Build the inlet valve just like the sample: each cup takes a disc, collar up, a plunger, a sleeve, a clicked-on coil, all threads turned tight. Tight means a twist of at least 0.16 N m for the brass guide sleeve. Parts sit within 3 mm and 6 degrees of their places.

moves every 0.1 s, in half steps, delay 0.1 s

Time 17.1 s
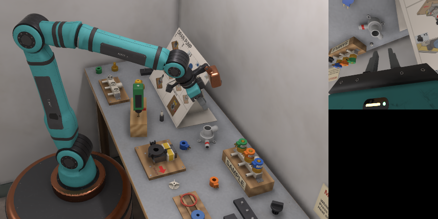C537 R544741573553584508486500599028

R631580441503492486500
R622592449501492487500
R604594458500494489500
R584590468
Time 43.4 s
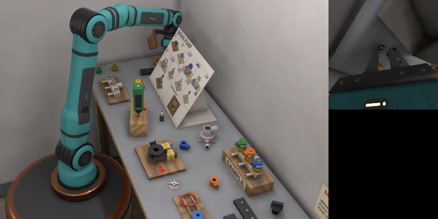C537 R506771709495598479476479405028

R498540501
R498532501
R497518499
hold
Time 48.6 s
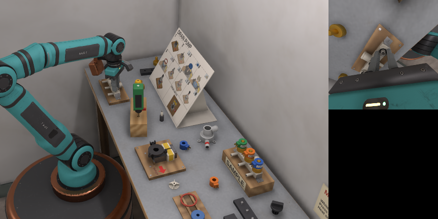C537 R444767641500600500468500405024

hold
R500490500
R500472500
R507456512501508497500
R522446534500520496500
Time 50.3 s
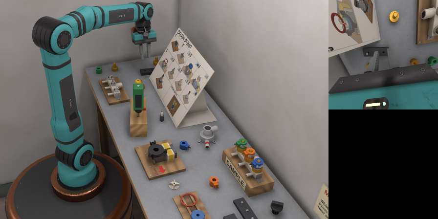C537 R479753692505599485406500465024

R567558538499524498500
R549550519
R529534508
R514516503
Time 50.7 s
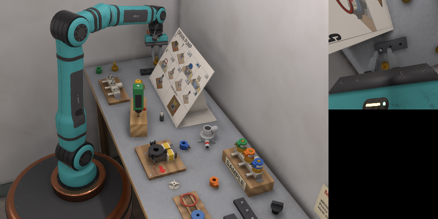C537 R491763701503598483402500483024

R504504500500500500500
hold
R499498498
hold
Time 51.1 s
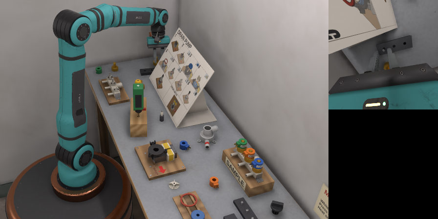C537 R493765702503598483401500483024

R499502498
R499516498
R497532499
R497542497
R497542499
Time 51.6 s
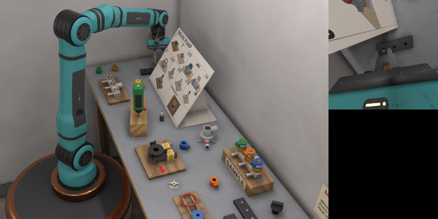C537 R493768701503598483401500483024

R499530498
R499520498
hold
hold
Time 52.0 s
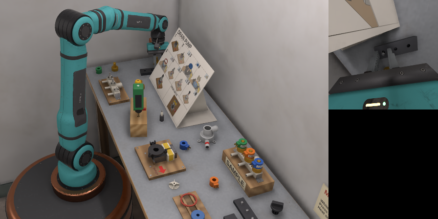C537 R493774701503598483401500483024

hold
R499498498500500500476
hold
hold
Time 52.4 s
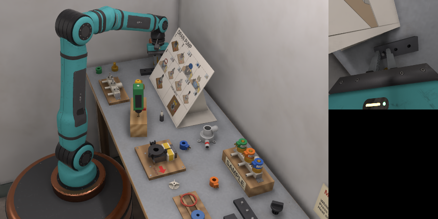C537 R493775701503598483401500483008

hold
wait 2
R499482498
R497462499
R488434496500496500500
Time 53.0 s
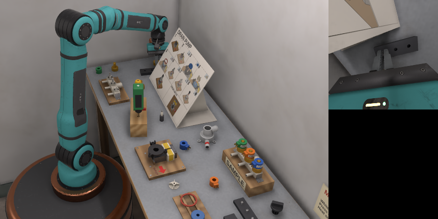C537 R493773701503598483401500483006

R472414490500494500500
R445404470500492500500
R422404450
R404420422500500500500
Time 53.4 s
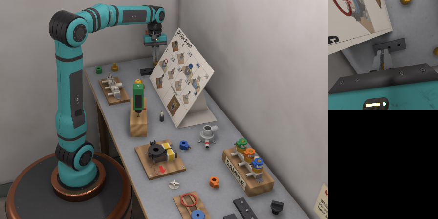C537 R487760699504598483402500480006

R398438401500508500500
R400460385498512501500
R403478377498512501500
R407492371498512501500
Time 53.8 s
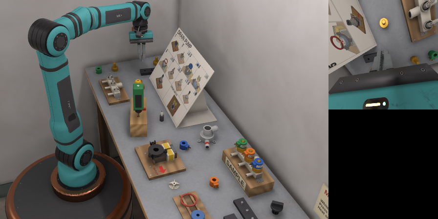C537 R470750682503598483401501483006

R410502368500512500500
R414512366501512502500
R418520371501510502500
R427528383501508502500
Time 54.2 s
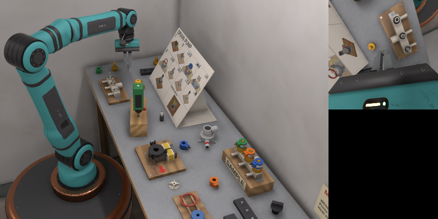C537 R455750660502598483400500490006

R438532400500506500500
R454532424
R468526446
R482516471
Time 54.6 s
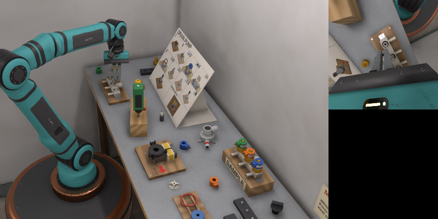C537 R445756644501599483400500493006

hold
R499502496
hold
hold
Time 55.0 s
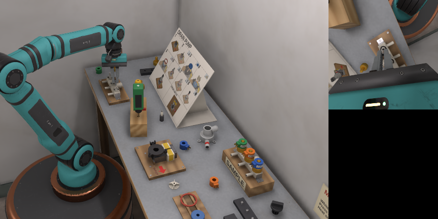C537 R444758641501598483400500494006

hold
R500506500
R500514500
R500520500
R500520500
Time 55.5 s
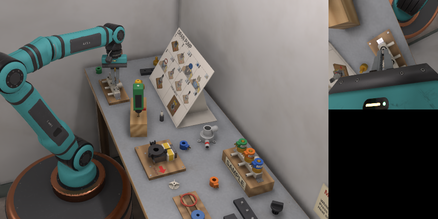C537 R444759641501598483400500494006

R500520500
R500518500
R499516498
R499512498
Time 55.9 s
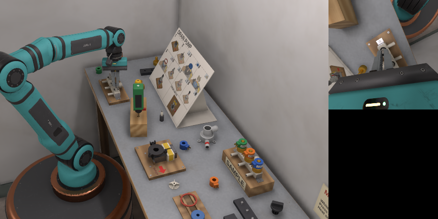C537 R444763641501598483400500494006

R499508498
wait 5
R500500500
hold
hold
R500500500500500500512
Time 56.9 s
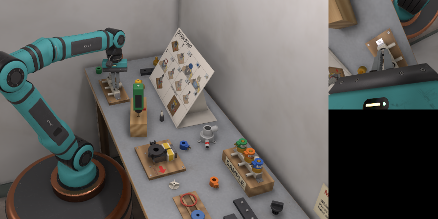C537 R444764641501598483400500494006

hold
hold
hold
R499486498
R499466498
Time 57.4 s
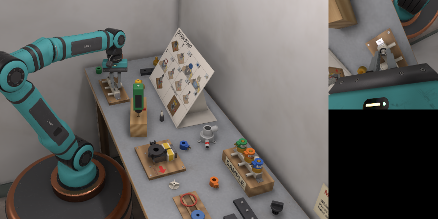C537 R444765641501598482400500494018

R510450509504494500500
R532446526509484501500
R566456551513470501511
R598474577519456503500
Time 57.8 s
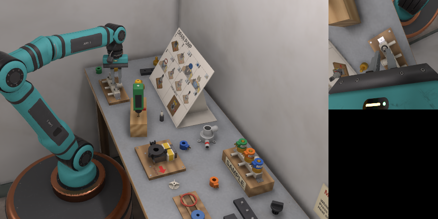C537 R446758643501599485400500490018

R613498588521452504500
R611524585519458505500
R590542568515470505500
R564548548508482503500
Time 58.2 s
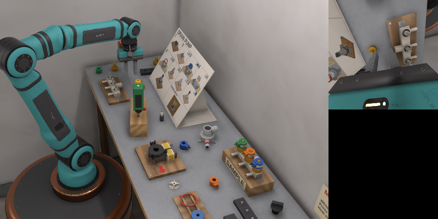C537 R463756656501600496406500466029

R537536528
R516520513
hold
hold
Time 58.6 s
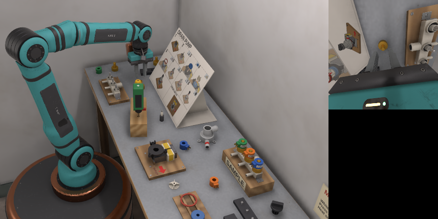C537 R472763663499600499409499458029

R499498498
hold
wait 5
R497514499
R496532500
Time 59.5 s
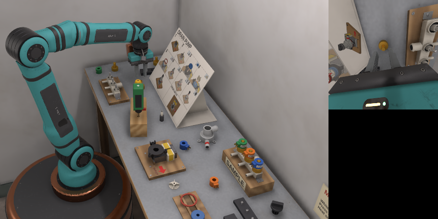C537 R472763663500600500409500458029

R496548500
R497552499
R499542498
R499528498
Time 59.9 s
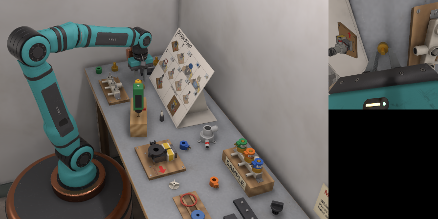C537 R472771663500600500409499458029

hold
hold
hold
R499498498502500499471
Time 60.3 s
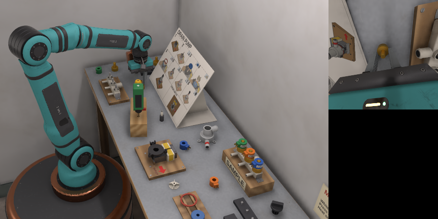C537 R472774663500600500409499458029

hold
hold
hold
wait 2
R497482499500498500500
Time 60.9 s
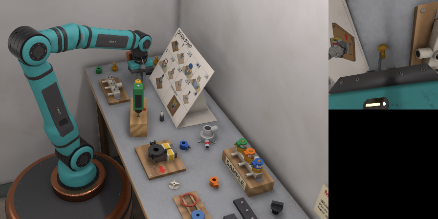C537 R472774663500600500409500458013

R496462500500494500500
R486436501500474500500
R474422504500450500500
R461420505500424500500
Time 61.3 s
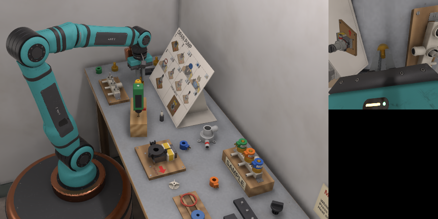C537 R470767663500600500413500451013

R450426505500406500500
R447440506500398500500
R445450507500394500500
R445462507500394500500
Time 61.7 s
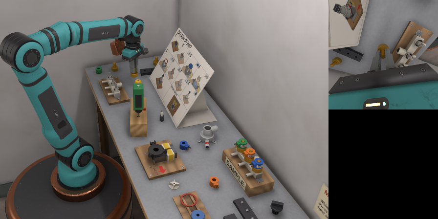C537 R462755664500600500451500413013

R442470506498394501500
R440476507500394500500
R438484507500394500500
R436492506500394500500
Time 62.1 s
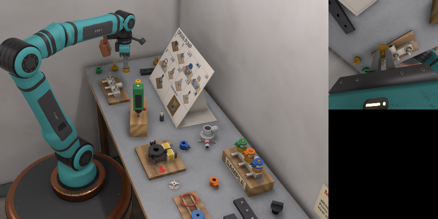C537 R453751666500600500512500401013

R433498505498396501500
R433504505498406501500
R436508506500420500500
R441510504501442502500
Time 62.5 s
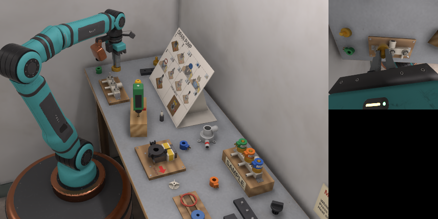C537 R442751667501600499566499425013

R451510502501464502500
R468508502501482502500
R483504500
hold
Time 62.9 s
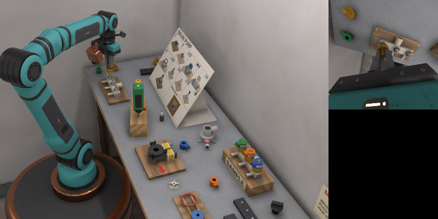C537 R434753668500600500581500441013

hold
hold
R499502498
R499506498
R499518498
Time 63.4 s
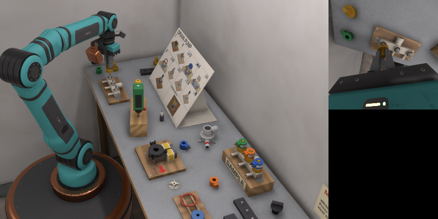C537 R434753668500600500581500441013

R499528498
R499532498
R499530498
R499524498
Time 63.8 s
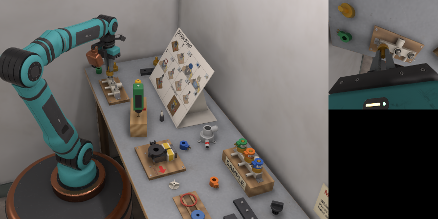C537 R434758668500600500581500441013

R498520501
R498516501
R497514499
R499508498
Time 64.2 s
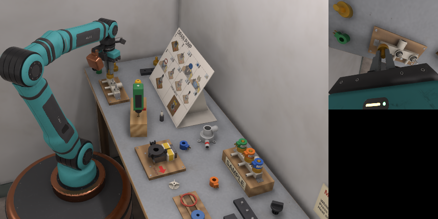C537 R434762668500600500581500441013

hold
hold
R500502500500534500500
R499502498500570500500
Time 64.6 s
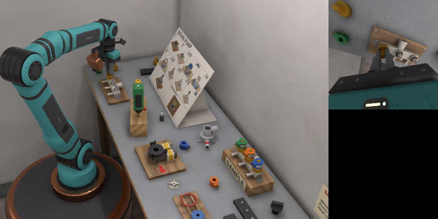C537 R434762668500600500580500441013

R499502498500606500500
R499502498500626500500
R500502500500636500500
R500502500500640500500
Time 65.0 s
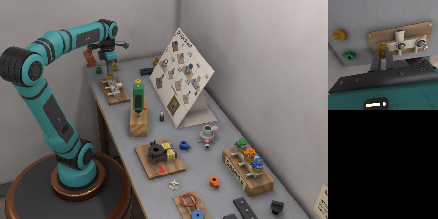C537 R434762668500600500532500405013

R500504500500642500500
R500504500500642500500
R500504500500642500500
R500504500502642499500
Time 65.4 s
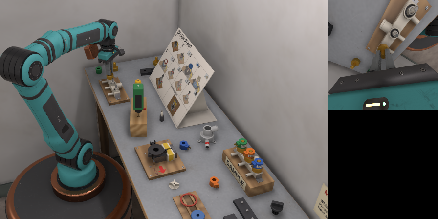C537 R434762668500600500452500412013

R500504500502644499500
R500504500502644499500
R500504500500642500500
R500504500502642499500
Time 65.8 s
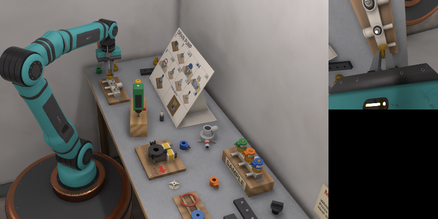C537 R434762668500600500402500478013

R500504500502642499500
R500504500500642500500
R500504500500642500500
R500504500500642500500
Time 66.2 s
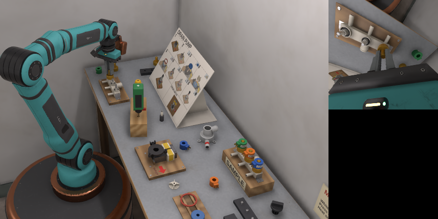C537 R434762668500600500418500557013

R500504500500642500500
R500504500500642500500
R500504500500642500500
R500504500500642500500
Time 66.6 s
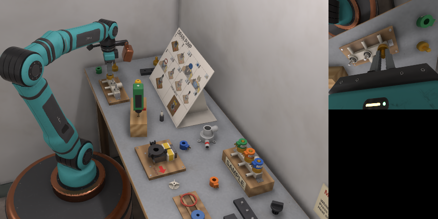C537 R434763668500600500487500599013

R500504500500642500500
R500504500500644500500
R500504500500644500500
R500504500500642500500
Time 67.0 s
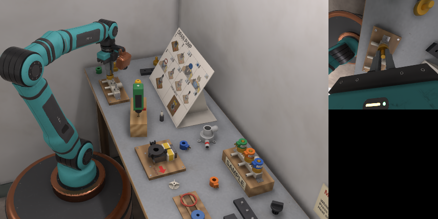C537 R434763668500600500565500576013

R500504500500642500500
R500504500500632500500
R500504500500618500510
R500504500500582500500
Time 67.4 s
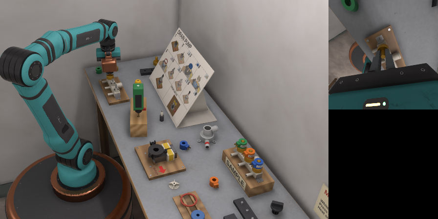C537 R434763668500600500600500505013

R500504500500546500500
hold
R497498499500502500500
R497498499500472500500
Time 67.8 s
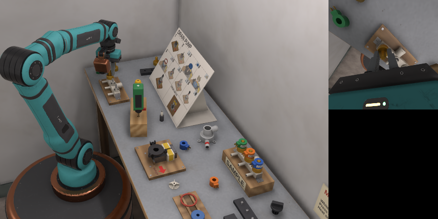C537 R434763668500600500597500477023

R497498499500438500500
R499498498500402500500
R499496498500380500500
R499496498500366500500
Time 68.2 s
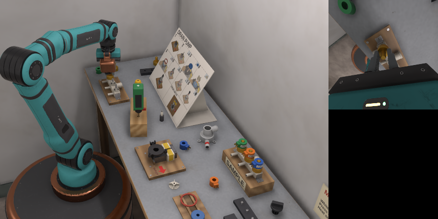C537 R434763668500600500599500516023

R499496498500360500500
R499498498500360500500
R499498498500360500500
R497498499502360499500
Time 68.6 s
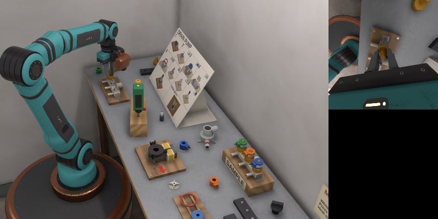C537 R434763668500600499556501583023

R497498499502358499500
R499498498502358499500
R499498498500358500500
R499498498500360500500
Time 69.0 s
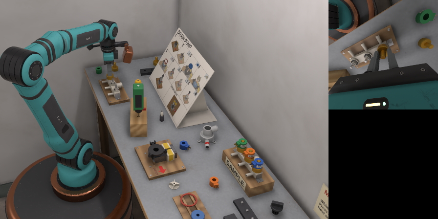C537 R434763668500600500476500597023

R499498498500360500500
R499498498500360500500
R499498498500360500500
R499496498500360500500
